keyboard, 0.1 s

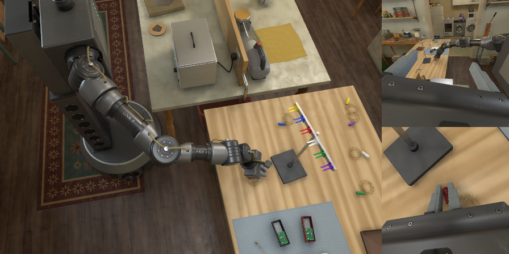R 281 1243 381, 58 81 -10, -17 0 -98, 12. L -115 723 1080, 28 11 -95, -93 28 -24, 110. Base. Camera 1263, -2 90 43, 100 2 0

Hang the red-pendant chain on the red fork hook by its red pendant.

R> d1 r17 w1 k1 q1 j1 x12
